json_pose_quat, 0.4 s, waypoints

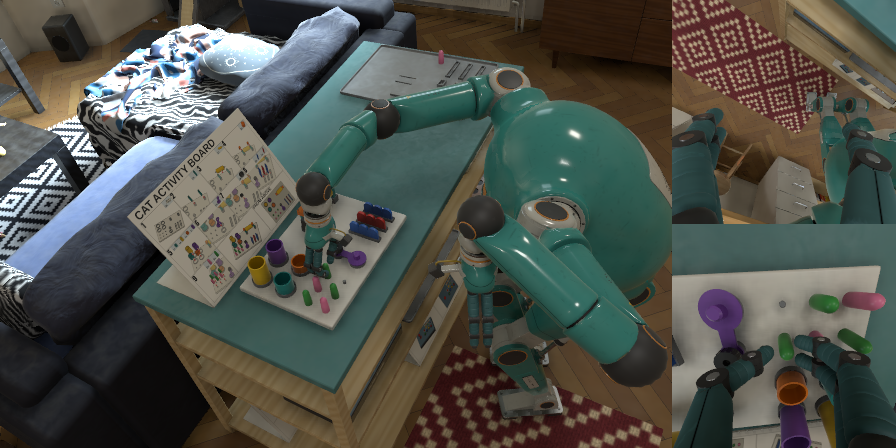R 558 138 860, 4 6 -100, 48 88 7, 22, tips 0 -20 145, 12 19 146, -12 20 146. L 241 378 1007, 0 0 -100, 0 -100 0, 126, tips 0 75 145, 12 -74 147, -12 -74 147. Base. Camera 342 1013 1923, 13 -68 -72, -99 -4 -14
{"right": {"position": [0.558, 0.138, 0.860], "rotation": [0.014, 0.247, 0.968, 0.032], "gripper": 0.022, "thumb": [0.000, -0.020, 0.145], "index": [0.012, 0.019, 0.146], "middle": [-0.012, 0.020, 0.146]}, "left": {"position": [0.241, 0.378, 1.007], "rotation": [0.000, 1.000, 0.000, 0.001], "gripper": 0.126, "thumb": [0.000, 0.075, 0.145], "index": [0.012, -0.074, 0.147], "middle": [-0.012, -0.074, 0.147]}, "base": [0.000, 0.000, 0.000]}

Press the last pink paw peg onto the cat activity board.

{"right": {"position": [0.557, 0.132, 0.922], "rotation": [0.015, 0.248, 0.968, 0.033], "index": [0.012, 0.019, 0.147], "middle": [-0.012, 0.019, 0.147]}, "left": {"position": [0.242, 0.378, 1.007]}}
